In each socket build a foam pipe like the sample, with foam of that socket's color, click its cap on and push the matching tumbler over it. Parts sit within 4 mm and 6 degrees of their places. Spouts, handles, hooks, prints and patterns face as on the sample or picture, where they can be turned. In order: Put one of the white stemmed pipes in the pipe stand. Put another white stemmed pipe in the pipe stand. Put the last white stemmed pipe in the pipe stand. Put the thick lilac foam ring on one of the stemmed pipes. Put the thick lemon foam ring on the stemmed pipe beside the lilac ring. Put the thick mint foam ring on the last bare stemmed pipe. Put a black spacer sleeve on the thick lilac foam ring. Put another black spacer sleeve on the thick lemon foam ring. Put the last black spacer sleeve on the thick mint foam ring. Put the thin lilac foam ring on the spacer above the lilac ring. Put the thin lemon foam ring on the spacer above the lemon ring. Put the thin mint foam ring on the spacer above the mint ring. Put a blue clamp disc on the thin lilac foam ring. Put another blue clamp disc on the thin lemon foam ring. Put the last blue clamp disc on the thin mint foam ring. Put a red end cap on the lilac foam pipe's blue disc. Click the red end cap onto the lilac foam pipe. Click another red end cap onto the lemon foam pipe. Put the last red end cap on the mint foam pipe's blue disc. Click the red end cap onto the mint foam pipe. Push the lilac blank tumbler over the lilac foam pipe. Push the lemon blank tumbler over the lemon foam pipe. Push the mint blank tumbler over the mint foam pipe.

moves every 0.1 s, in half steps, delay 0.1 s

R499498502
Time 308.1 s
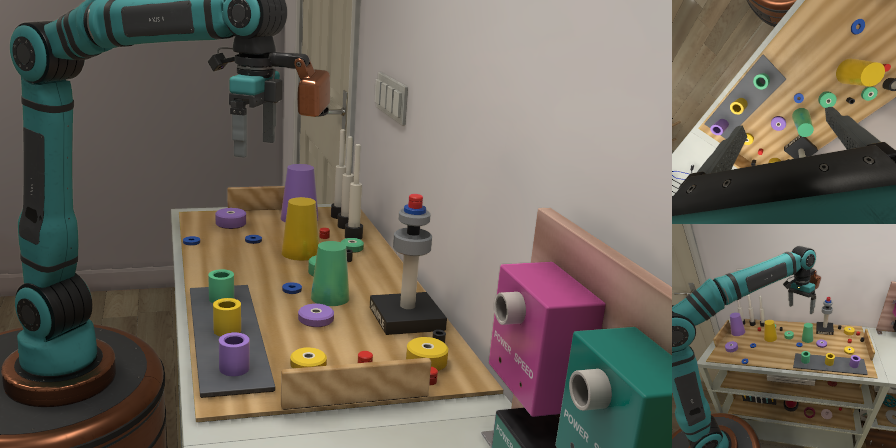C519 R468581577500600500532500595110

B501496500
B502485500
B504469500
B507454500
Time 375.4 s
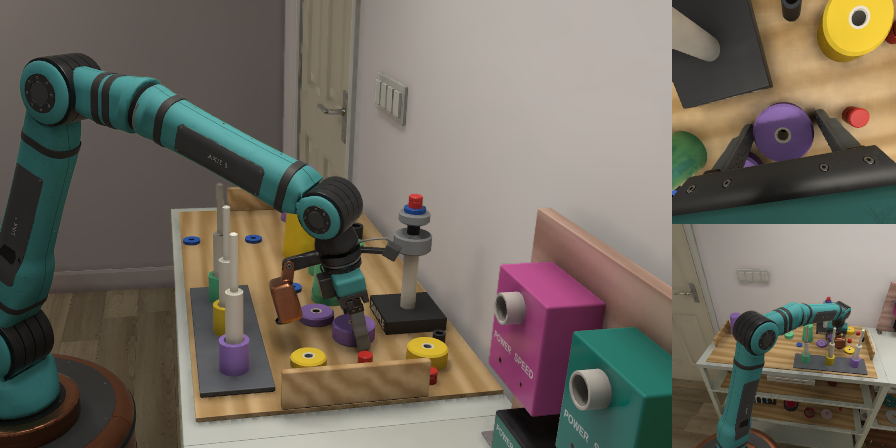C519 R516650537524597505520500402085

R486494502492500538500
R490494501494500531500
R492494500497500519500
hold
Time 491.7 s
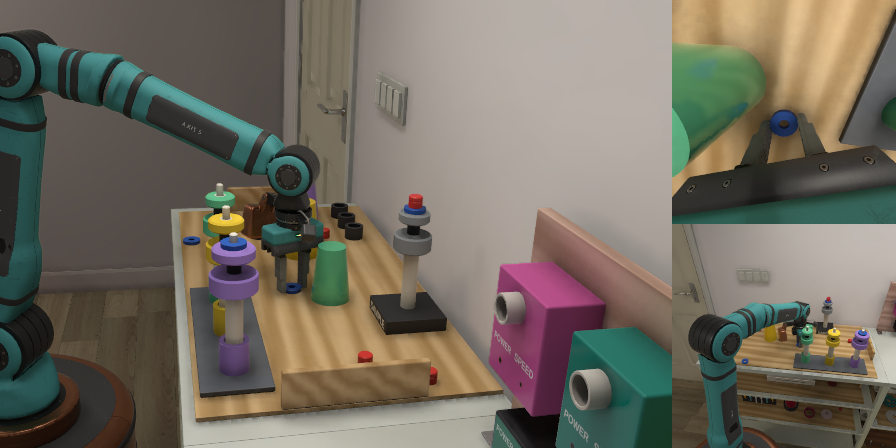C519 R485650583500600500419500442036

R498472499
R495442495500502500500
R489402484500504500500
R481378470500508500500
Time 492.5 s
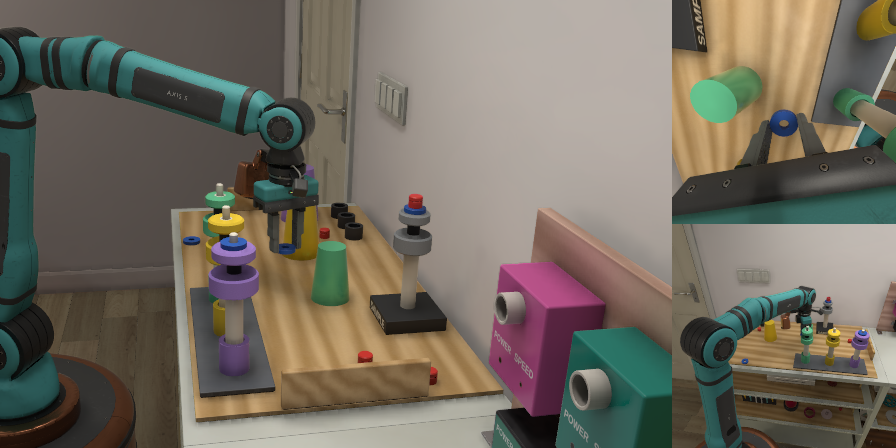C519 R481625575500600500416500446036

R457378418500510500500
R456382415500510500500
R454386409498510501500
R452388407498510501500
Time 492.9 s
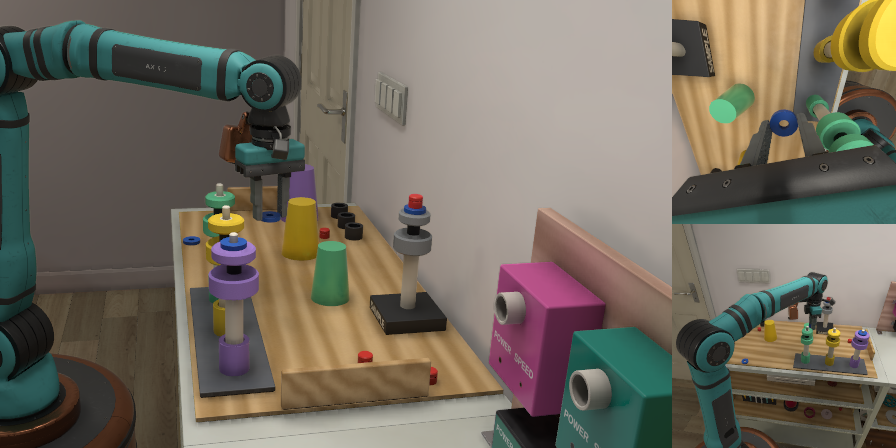C519 R475605562500600501413501451036

R451394404498510501500
R448402400498510501500
R446428394498510501500
R447458396498508501500
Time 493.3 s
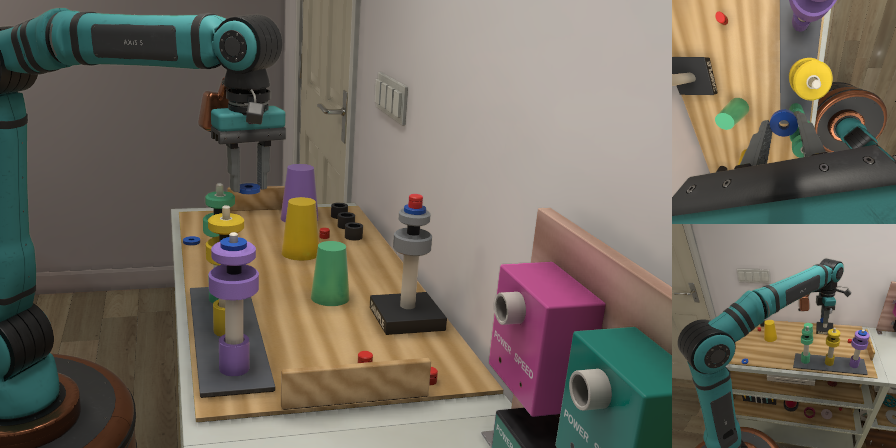C519 R468590548500600501411500455036

R460500422500508500500
R475530455
R489534484
R495522497
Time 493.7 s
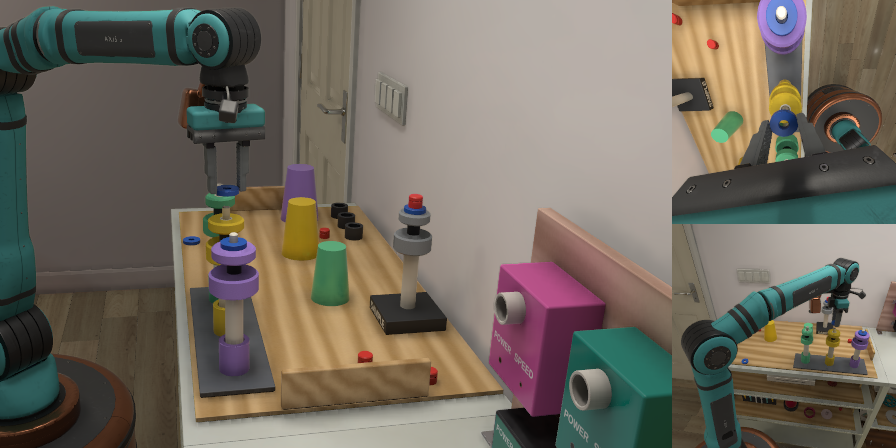C519 R461587534500600501409501459036

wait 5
R499498502
R499498504
hold
hold
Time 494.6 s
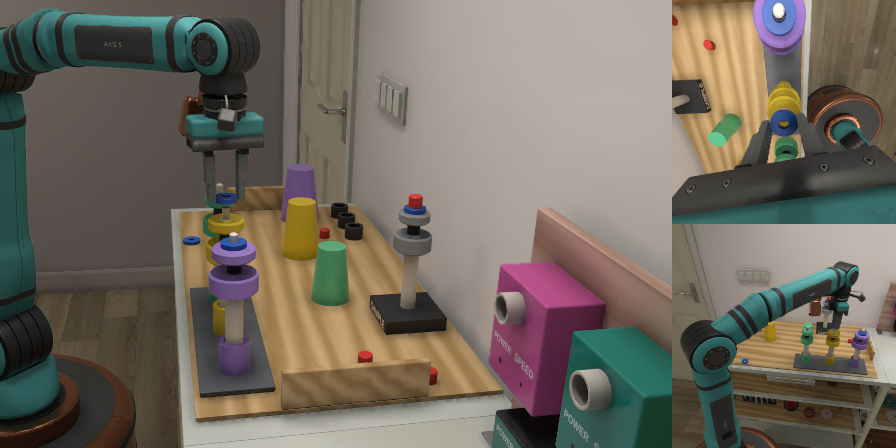C519 R461590534500600501409500460036

hold
hold
R498504501
R498510501
R498516501
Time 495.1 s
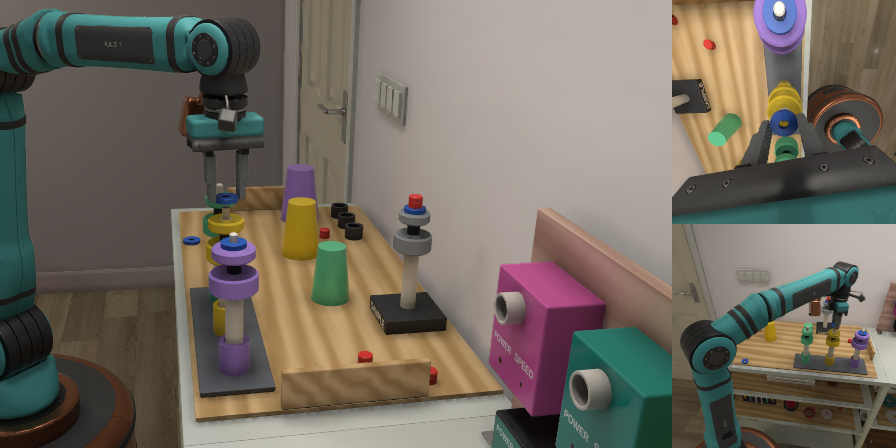C519 R461591534500600501409500460036

R499518502
R499522502
R497526503
R497524503
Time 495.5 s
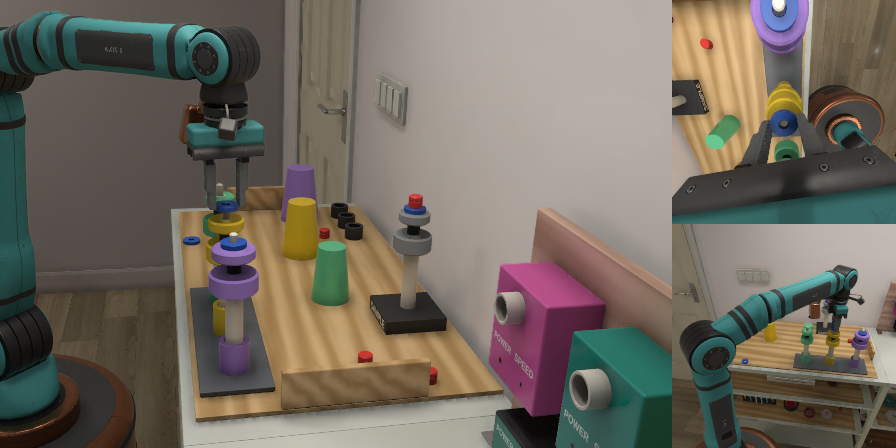C519 R461594534500600501409500460036

R496518501
hold
R498502501500500500514
hold
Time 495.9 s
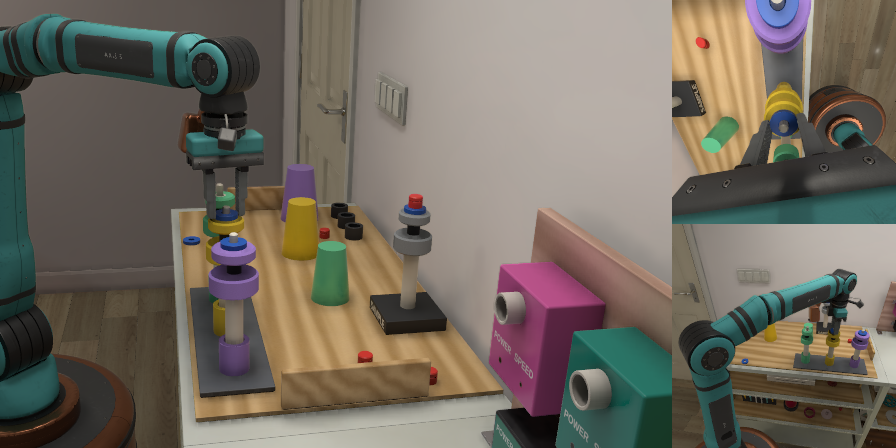C519 R461597534500600501409500460036

hold
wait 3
R499472502
R498444507498502501500
R489414530
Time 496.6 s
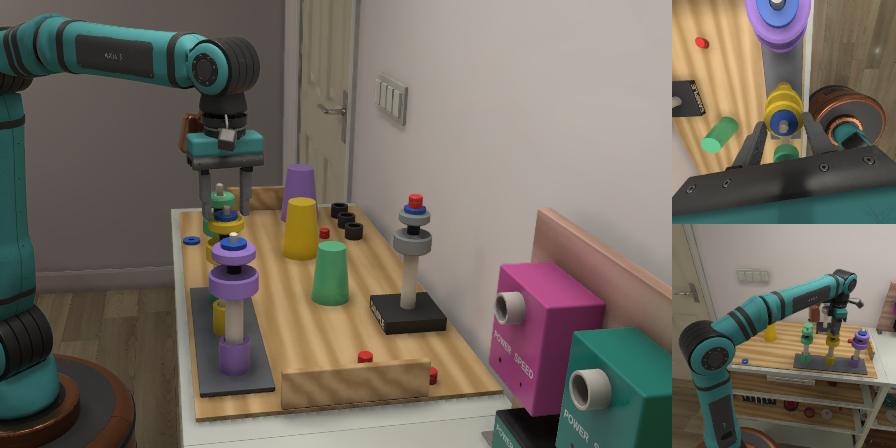C519 R461597534500600501409500460050

R480406557
R470428593500502500500
R460462619500504500500
R455502632
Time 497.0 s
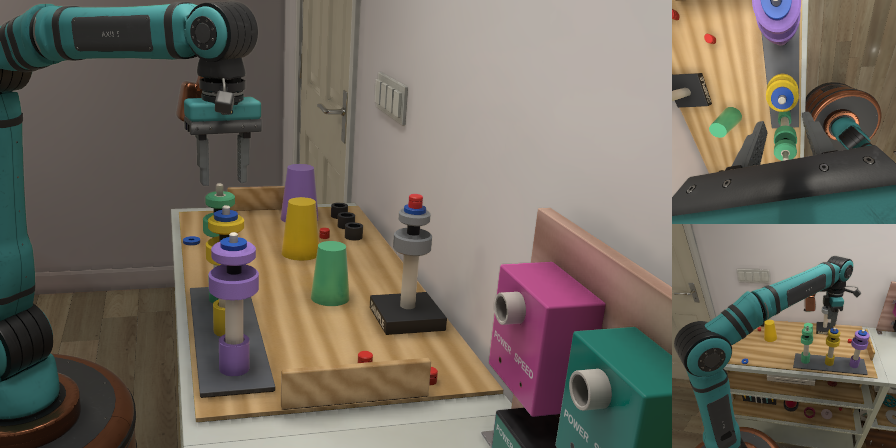C519 R459584541500600500408500461050

R454526637500504500500
R456544634
R457554632502502499500
R456560628502502499500
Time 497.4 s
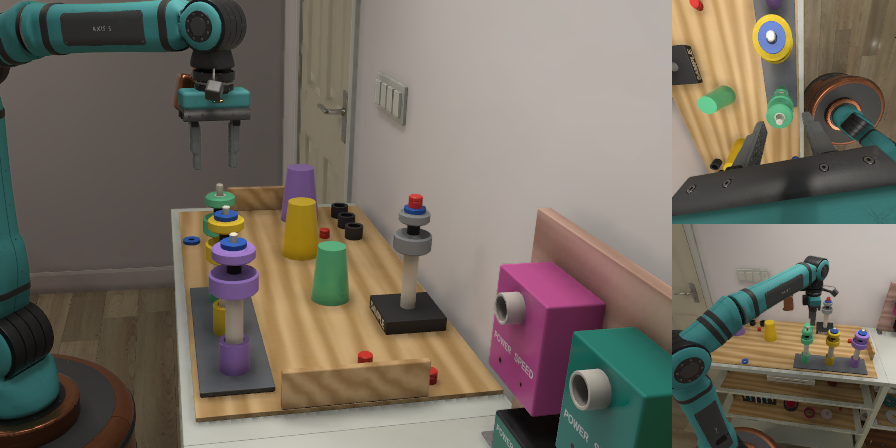C519 R452586562500600499407499463050

R456566626502504499500
R456568626
R458572626502504499500
R457574624
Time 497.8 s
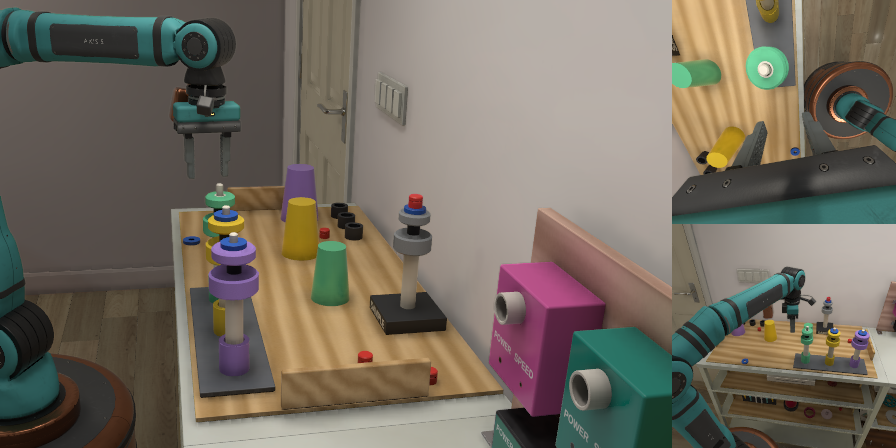C519 R446595580500600499407499464050

R459576623502504499500
R458576621
R458578621
R458578621502502499500
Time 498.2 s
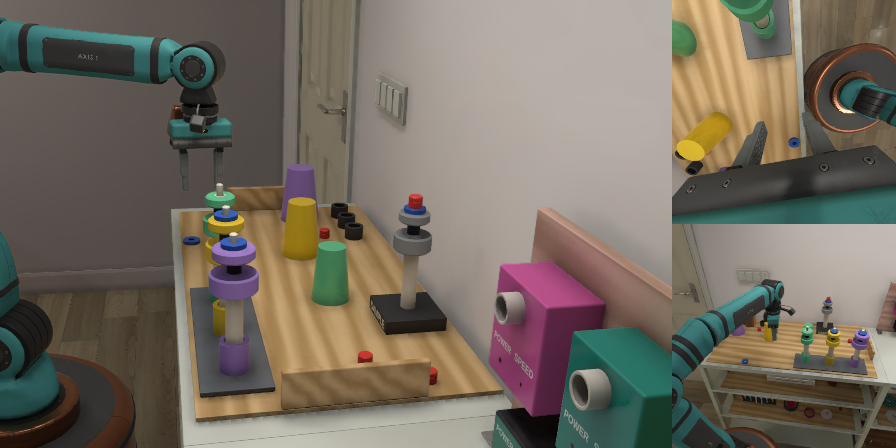C519 R440607600500600499406500466050

R460580619502502499500
R459584617502504499500
R461586614
R464592611502504499500
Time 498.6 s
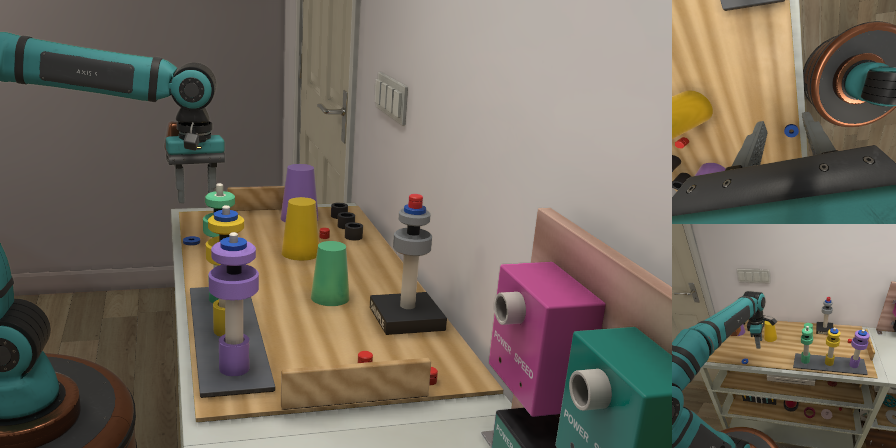C519 R432621622500600499405500468050

R466592603
R474586578
R483572550
R490546525
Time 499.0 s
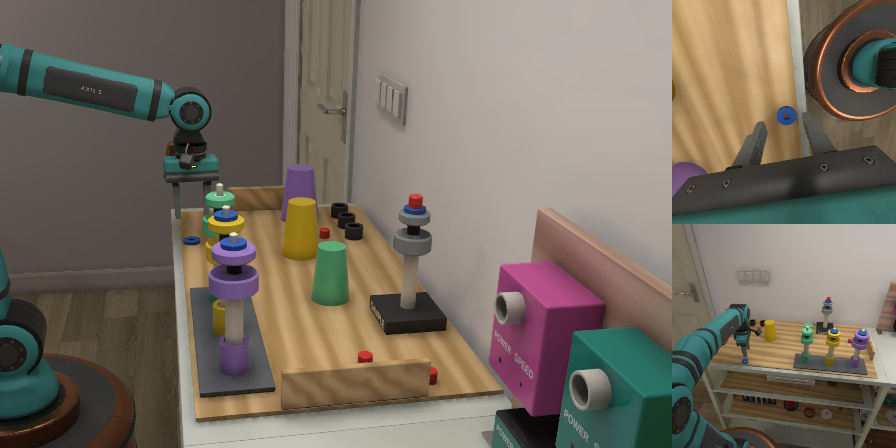C519 R427636638500600499405500469050

hold
hold
R498500501
hold
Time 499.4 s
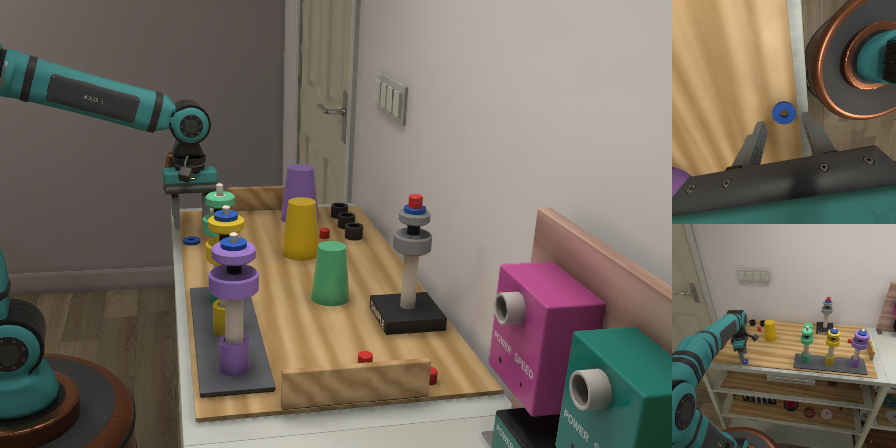C519 R426642641500600500405500469050

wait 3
R499498498500502500500
hold
hold
R498498501500500500500
hold
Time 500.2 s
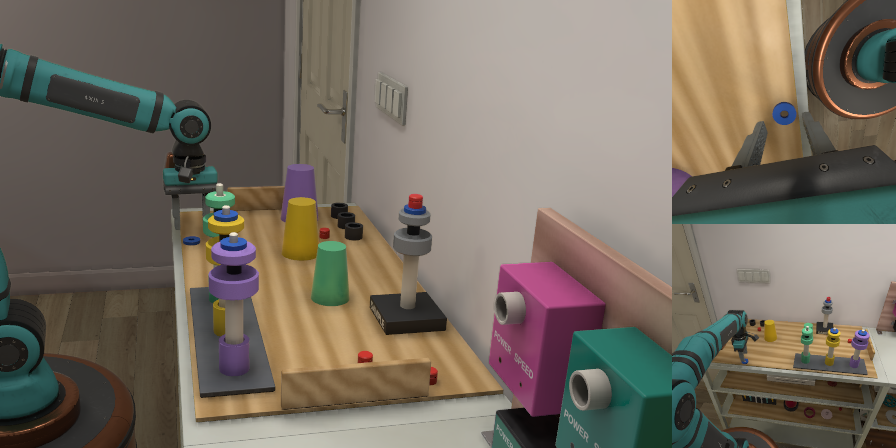C519 R426642641500600500405500470050

hold
R498512499
R498526499
R498538499
R498540501
R498530501
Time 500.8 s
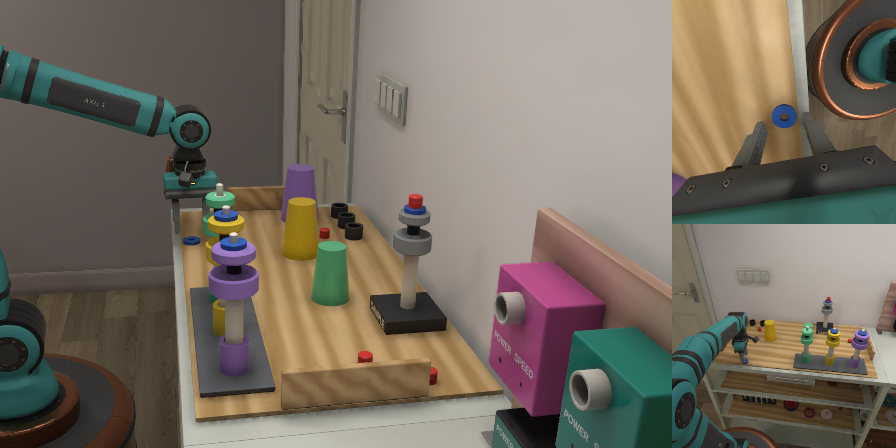C519 R426645641500600500405500470050

R498520501
hold
R498504501
hold
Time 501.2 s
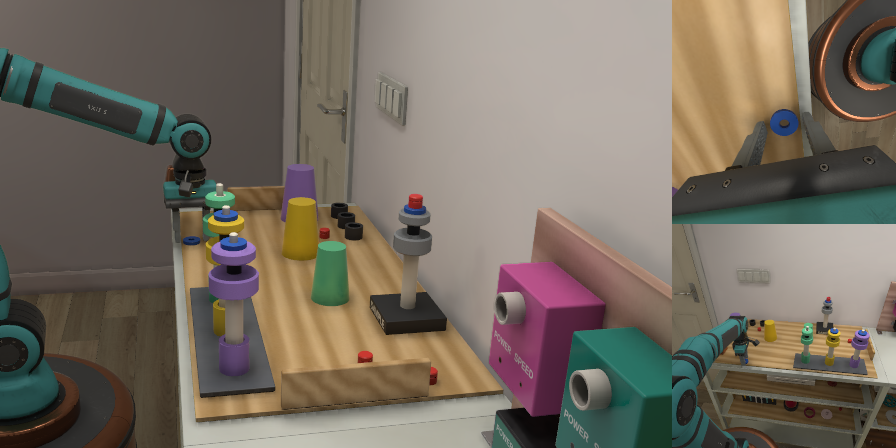C519 R426650641500600500405500470050

R498500501500500500481
hold
hold
hold
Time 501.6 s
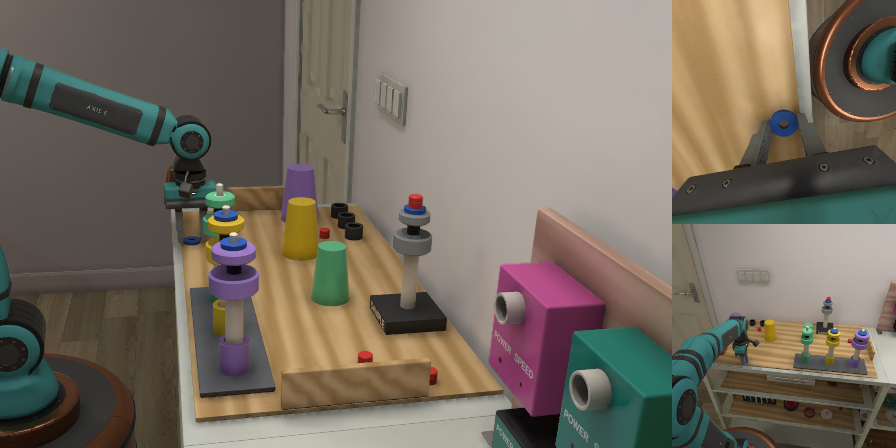C519 R426650641500600500405500470037

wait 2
R502476491500500500490
R505452482
R514424459
R522410436
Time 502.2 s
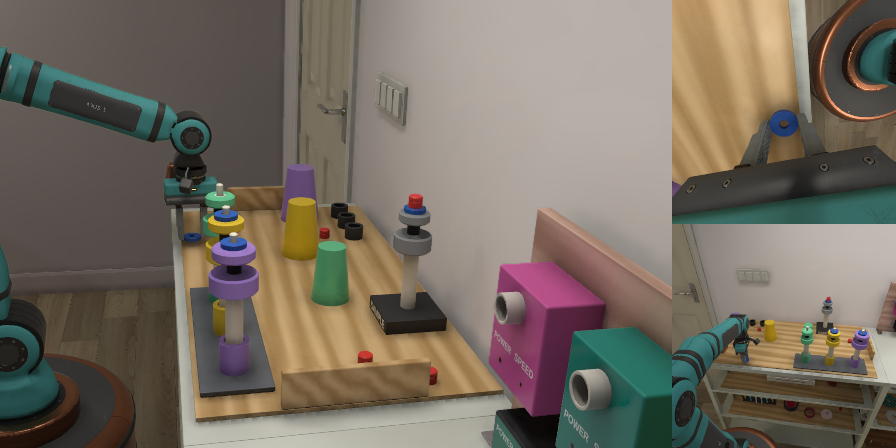C519 R427648640500600500405500470037

R529402417
R532402406
R534402404
R533402402
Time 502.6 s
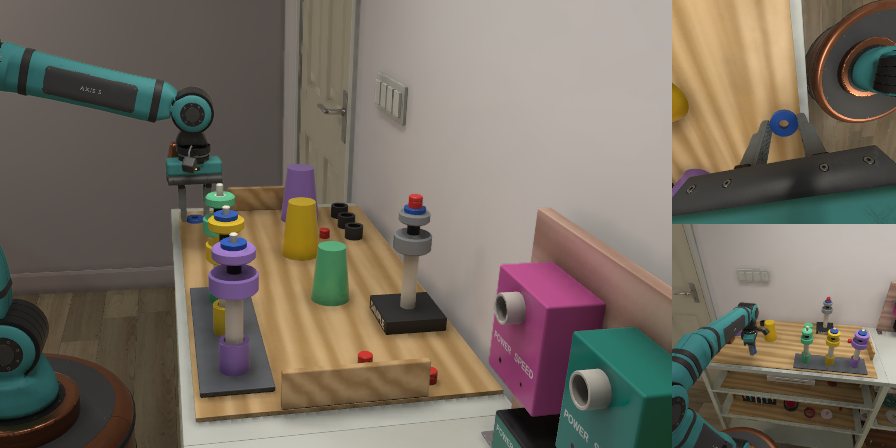C519 R431633629500600501405500470037

R533402402
R535404399
R535404399
R535406399
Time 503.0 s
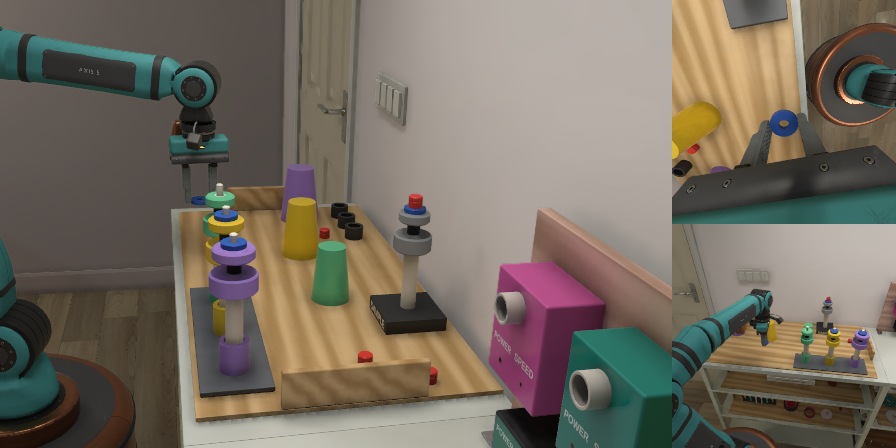C519 R437616611500600501405500470037

R535406399
R536408397
R536408395
R537412392
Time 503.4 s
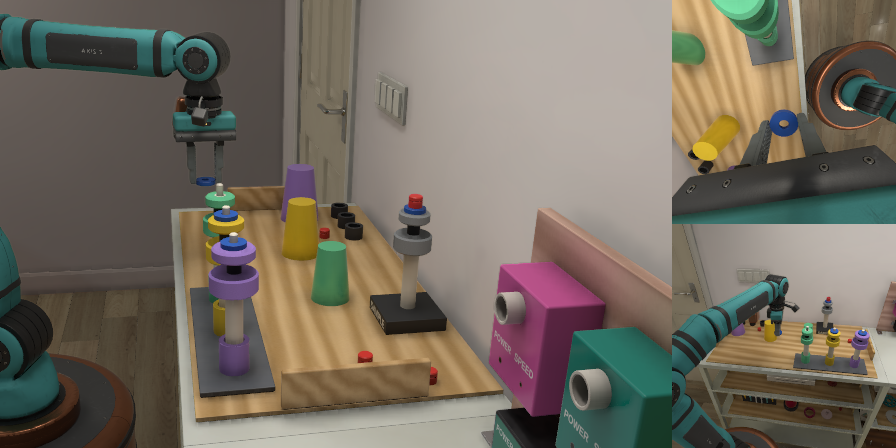C519 R443601595500600501405500470037

R538416390
R540426388
R542448387
R538476390
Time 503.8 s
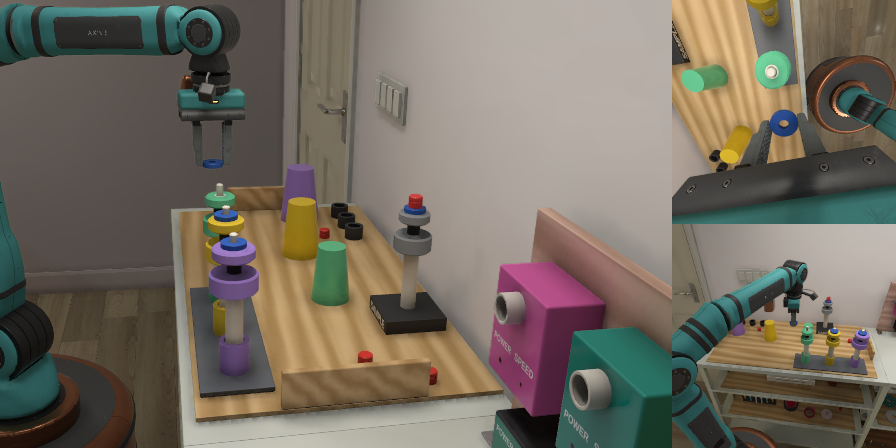C519 R449588577500600501405500470037

R527510418
R515530450
R505530480
hold
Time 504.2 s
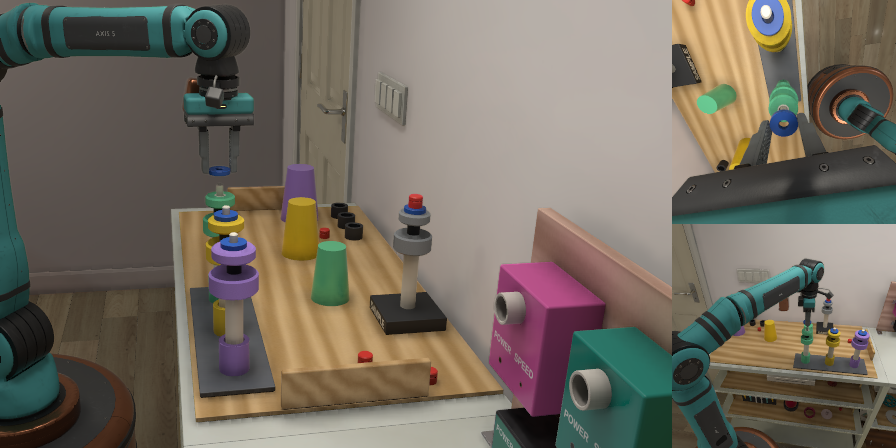C519 R454589565500600500405500470037

R498506501
hold
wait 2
R498504501
R498510501
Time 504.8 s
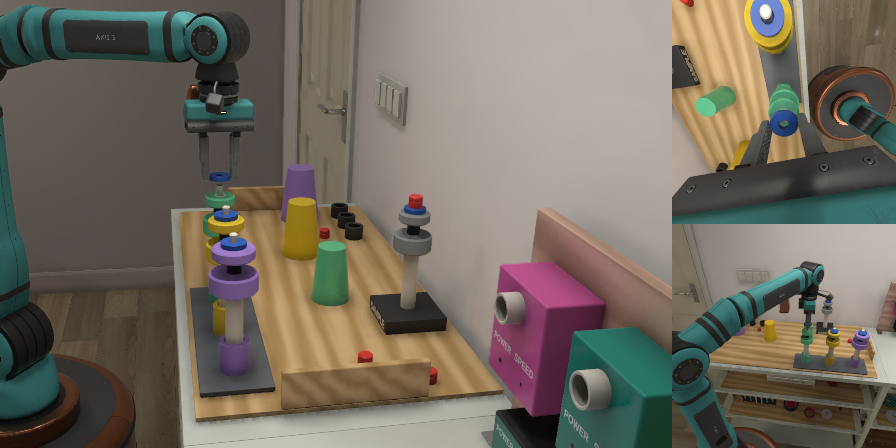C519 R454591564500600500405500470037

R498516501
R498518501
R498522501
R498526501
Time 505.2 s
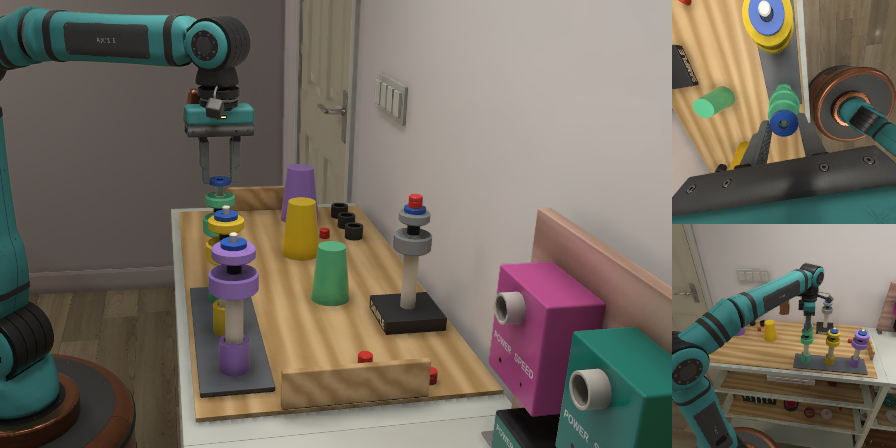C519 R454593564500600500405500470037

R499522502
R499516502
R499508502
R498504501500500500513
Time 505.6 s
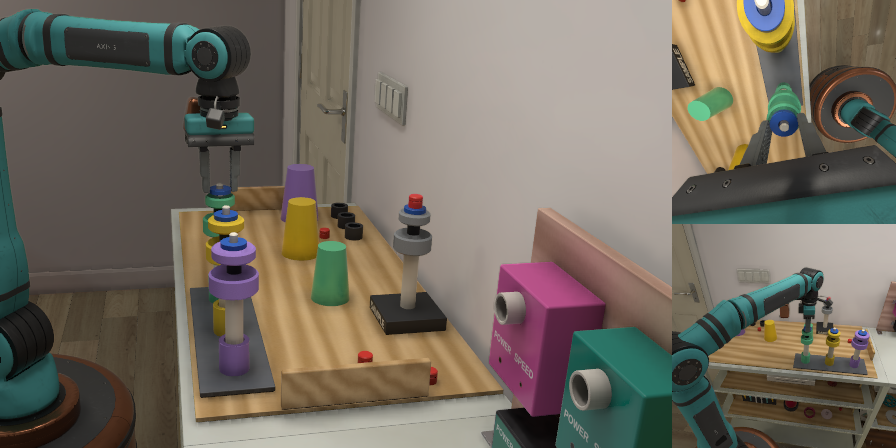C519 R454597564500600500405500470037

hold
hold
hold
hold
hold
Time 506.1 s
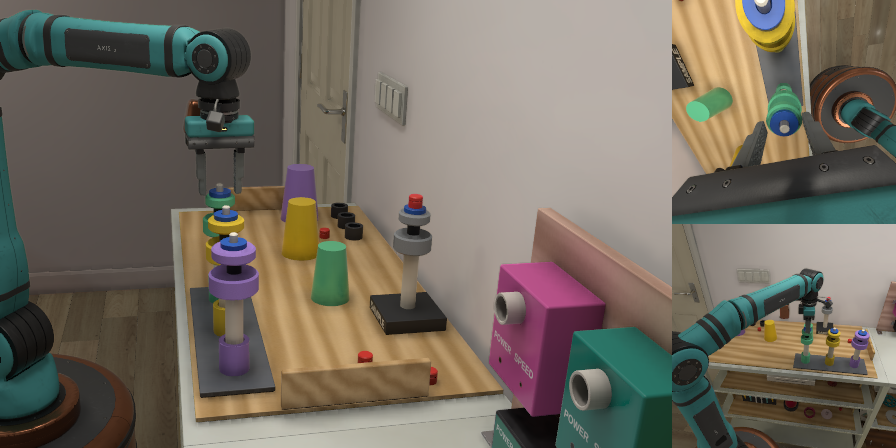C519 R454598564500600500405500470050

R498472501
R501446498
R517416487
R536408472500500500486
R565436449
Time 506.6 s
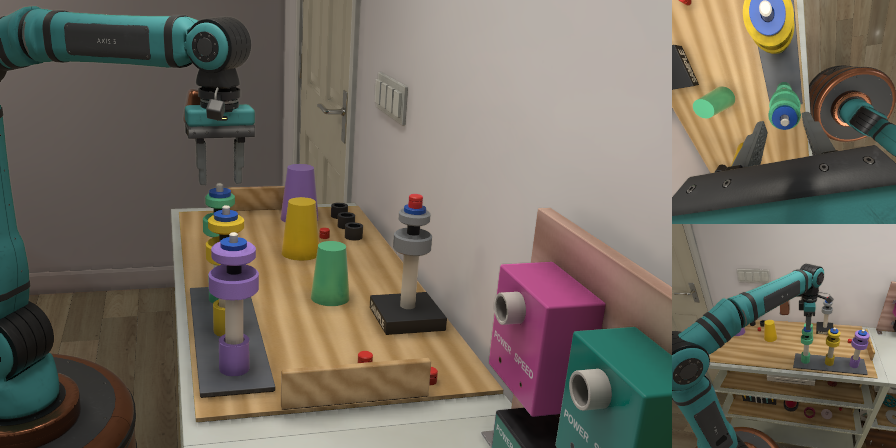C519 R455591564500600500405500470050

R585478431
R597522422
R599552421
R594568427
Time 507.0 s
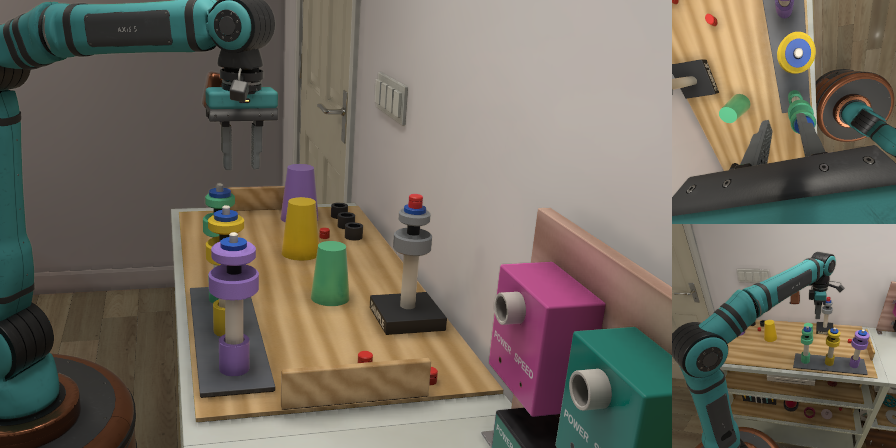C519 R467585555499600500405499470036

R590578428499500498500
R589584430
R587588431
R585590433
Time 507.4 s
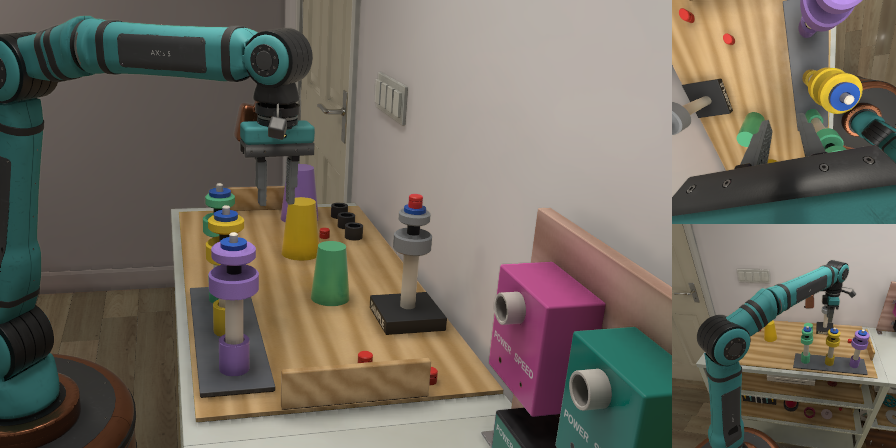C519 R482597542500600500405500470036

R583590434
R583592434
R582592436
R584592436
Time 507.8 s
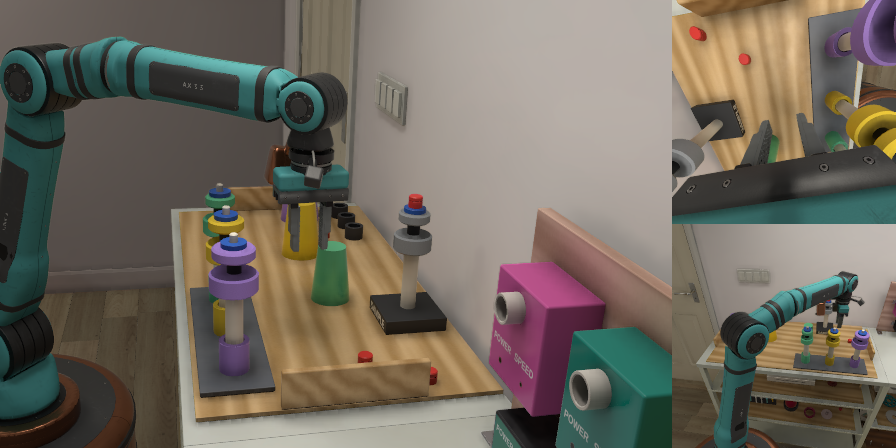C519 R496612531500600500405500470036

R582592436
R580594437
R575592440
R560580453
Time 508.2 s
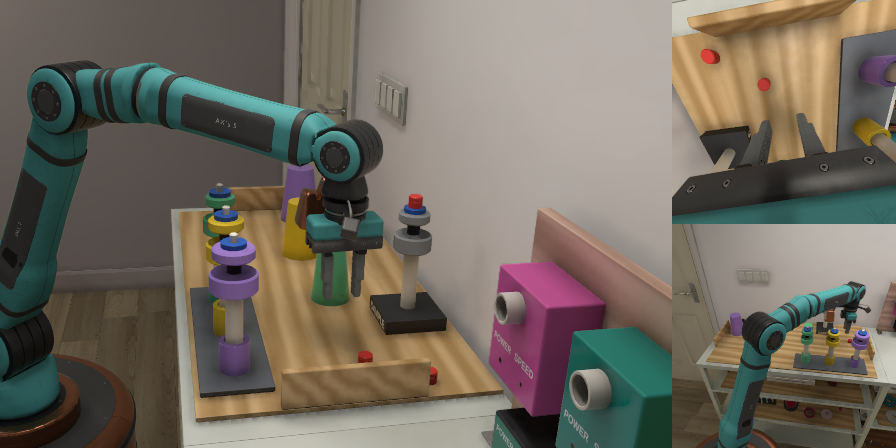C519 R510627521500600500405500470036

R541562468
R521536484
hold
R502502499
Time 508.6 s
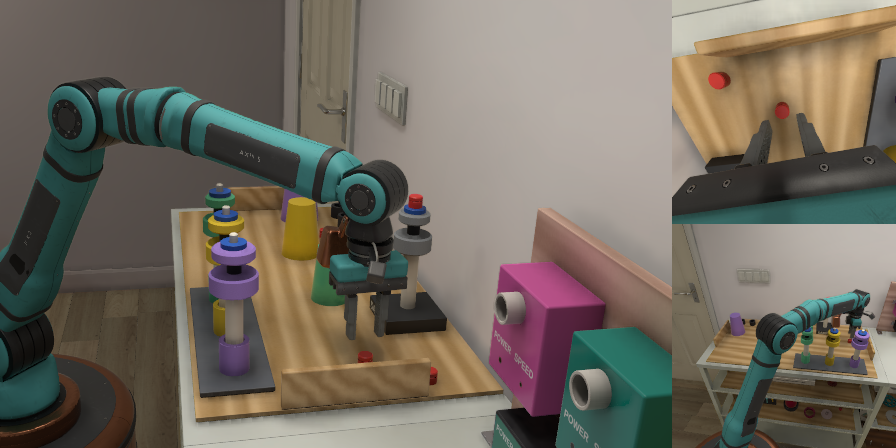C519 R518639514500600500405500470036

hold
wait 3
R499496504
hold
hold
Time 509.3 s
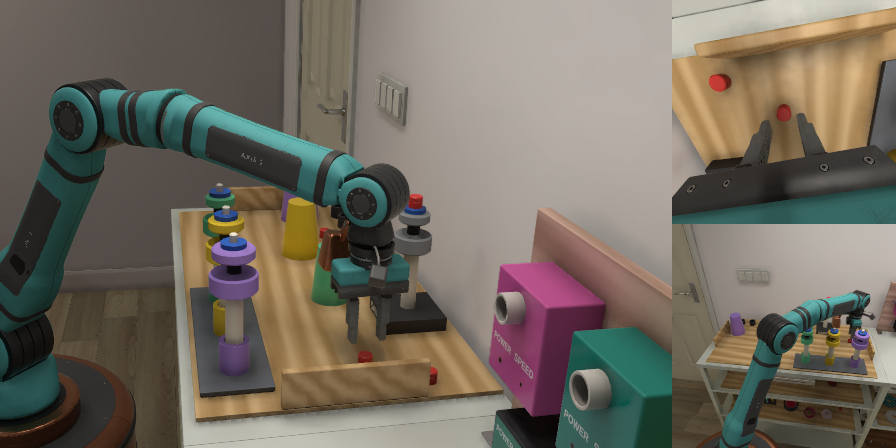C519 R518639514500600500405500470036

hold
hold
R498514501
R498532501
R498548501
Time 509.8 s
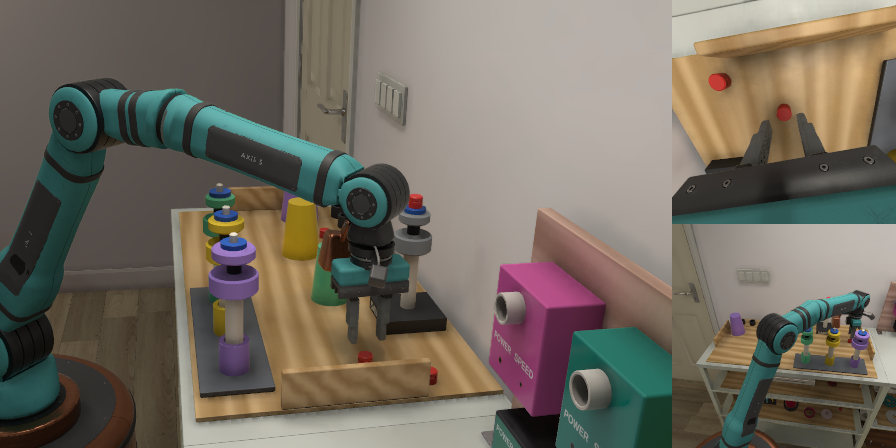C519 R518640514500600500405500470036

R499550502
R499538502
R499526502
hold
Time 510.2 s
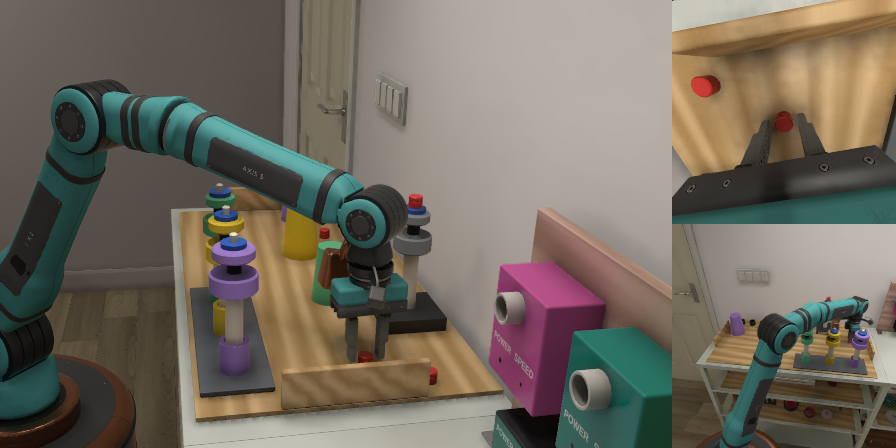C519 R518648514500600500405500470036

hold
hold
R499498502500500500479
hold
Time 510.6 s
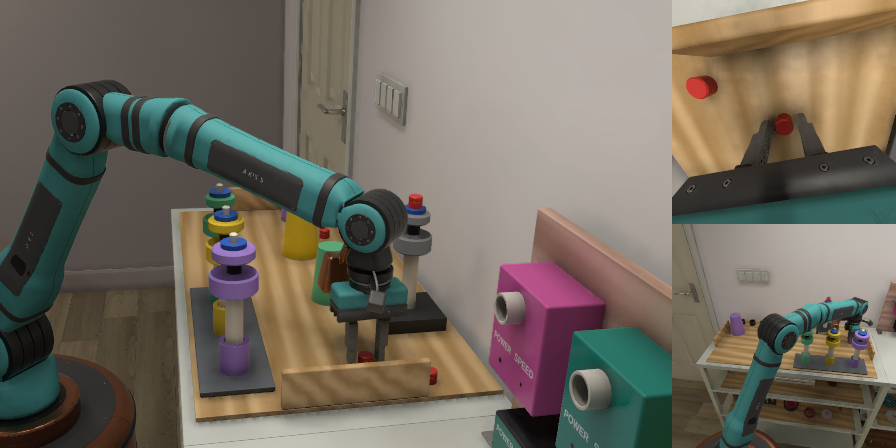C519 R518649514500600500405500470036

hold
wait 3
R498472501
R498446501
R498406501
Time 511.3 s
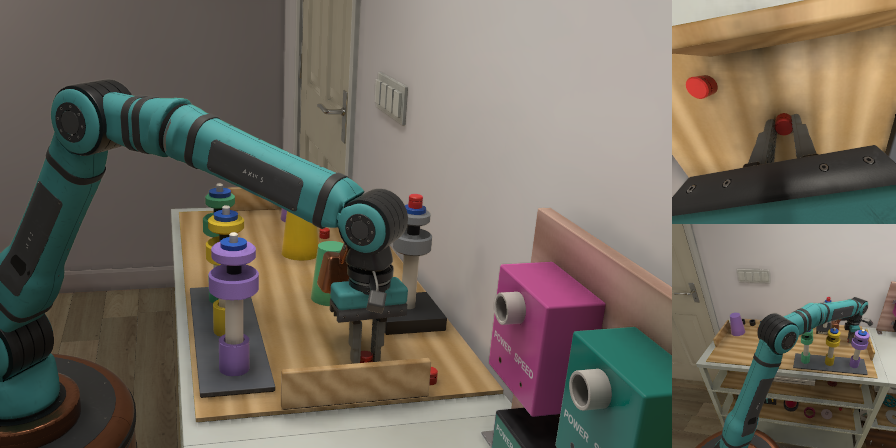C519 R518649514500600500405500470023

R492382500
R474370497500502500500
R452370492500504500500
R430376488500506500500
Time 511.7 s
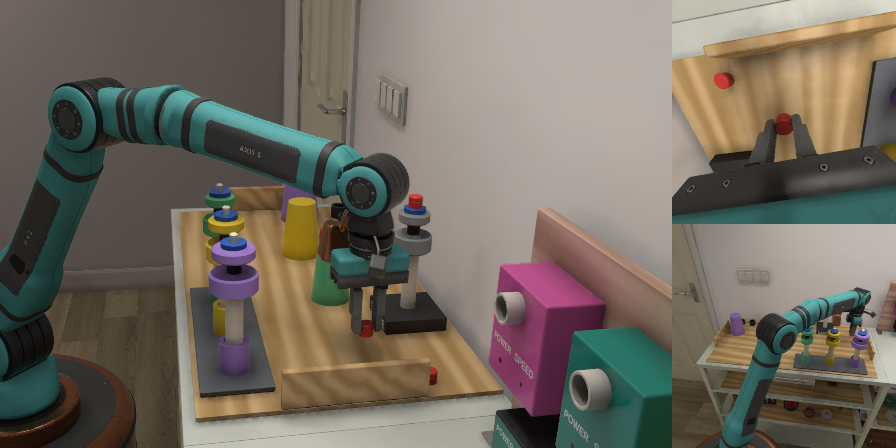C519 R518633514500600500405500470023

R417382485500506500500
R408392482500506500500
R402396481498506501500
R397400480498506501500
